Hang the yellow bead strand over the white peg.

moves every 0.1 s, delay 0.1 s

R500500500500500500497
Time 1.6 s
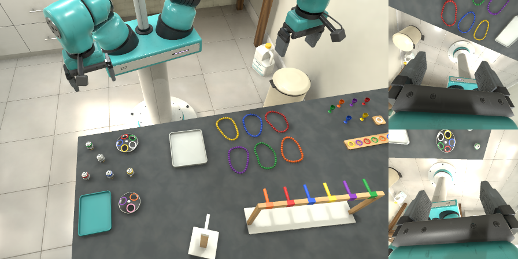C556 R426641388500600500408500461094 L572626409500600499408499460094

R504501500
R511504500500500500491
R521508501500499500500
R532511501500499500482
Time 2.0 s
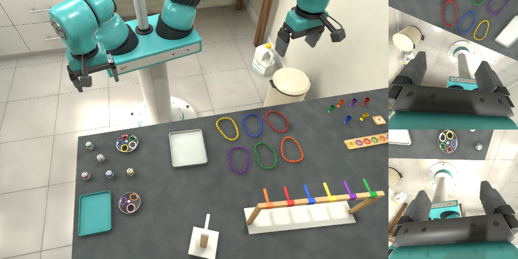C556 R430642388500600500408500461094 L572626409500600499408500460094

R541514501500498500500
R547517501500498500485
R551520502500498500500
R551520502500498500491
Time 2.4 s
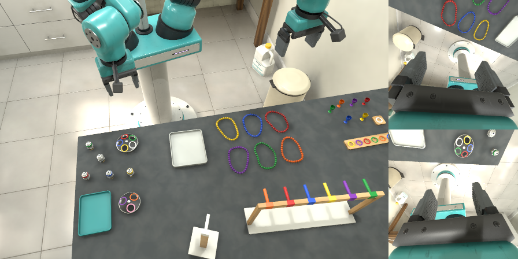C556 R448648389499600500409500458068 L572626409500600499408500460094

R551520502
R550521501500499499491
R550523501500498499500
R550523502500498499491
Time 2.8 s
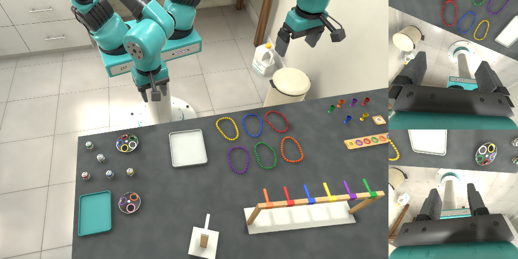C556 R470657389500600500410500456050 L572626409500600499408500460094

R550523502499498500500
R549524501499498500491
R548526501500498499500
R547527502500498499495
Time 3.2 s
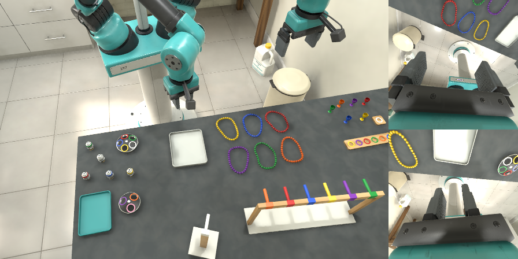C556 R492668390499600500412499453032 L572626409500600499408500460094

R546529502500498500500
R544531501500498500500
R542535501500498499500
R539537501500498499500
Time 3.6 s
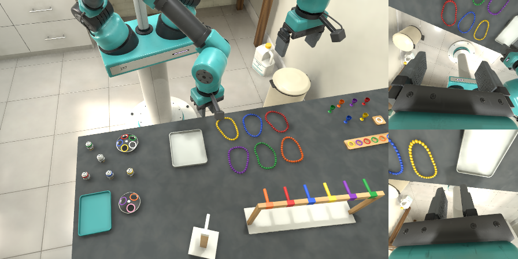C556 R511681391499600500413500451028 L572626409500600499408500460094

R532539500
R525539501499499500500
R515532501499499500500
R507524500500499499500
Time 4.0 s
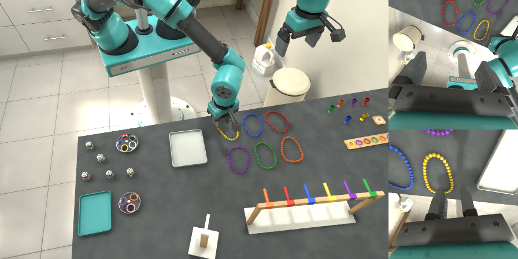C556 R524697392499600500414499449028 L572626409500600499408500460094

R502514499500499499500
hold
hold
R499500500
R499505500
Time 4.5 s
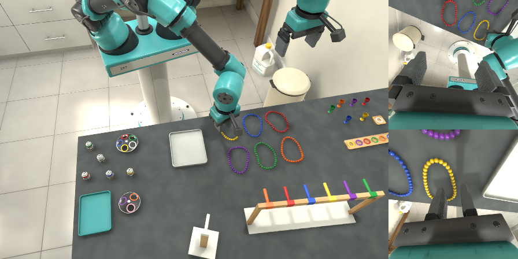C556 R525702391500600500415500448028 L572626409500600499408499460094

R500511499
R500518499
R500521500500499500500
R500519500
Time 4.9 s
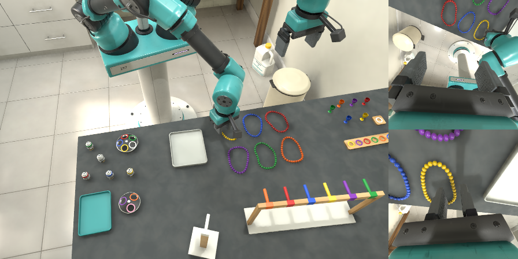C556 R525707391500600500414500448028 L572626409500600499408499460094

R500514500
R500508500
hold
hold
